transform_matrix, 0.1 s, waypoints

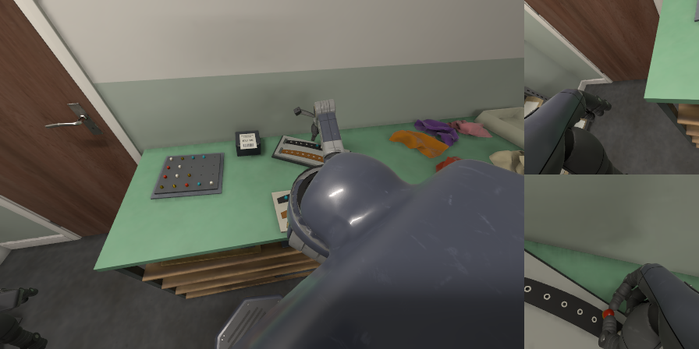R 347 -767 71, 0 1 -100, 32 -95 -1, 2, tips 18 34 107, 18 57 108, 7 45 62, -10 43 56, -22 42 51. L 441 219 150, 0 0 -100, -100 0 0, 96, tips 15 12 123, 21 -106 124, 4 -106 125, -13 -107 122, -28 -104 102. Base. Head -50 48. Camera 83 -62 598, 43 -51 -75, -76 -65 0
right matrix: 0.949 0.316 -0.004 0.347 0.316 -0.949 0.008 -0.767 -0.001 -0.009 -1.000 0.071; gripper: 0.002; thumb: 0.018 0.034 0.107; index: 0.018 0.057 0.108; middle: 0.007 0.045 0.062; ring: -0.010 0.043 0.056; little: -0.022 0.042 0.051
left matrix: 0.000 -1.000 -0.002 0.441 -1.000 0.000 0.001 0.219 -0.001 0.002 -1.000 0.150; gripper: 0.096; thumb: 0.015 0.012 0.123; index: 0.021 -0.106 0.124; middle: 0.004 -0.106 0.125; ring: -0.013 -0.107 0.122; little: -0.028 -0.104 0.102
base: 0.000 0.000 0.000
head: -0.867 0.841

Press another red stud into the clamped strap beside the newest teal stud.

right matrix: 0.949 0.316 -0.003 0.345 0.316 -0.949 0.002 -0.771 -0.003 -0.003 -1.000 0.046; gripper: 0.000; thumb: 0.019 0.042 0.103; index: 0.021 0.049 0.104; middle: 0.007 0.045 0.064; ring: -0.010 0.042 0.057; little: -0.021 0.042 0.051
left matrix: 0.000 -1.000 -0.001 0.442 -1.000 0.000 0.000 0.220 0.000 0.001 -1.000 0.150
head: -0.865 0.841
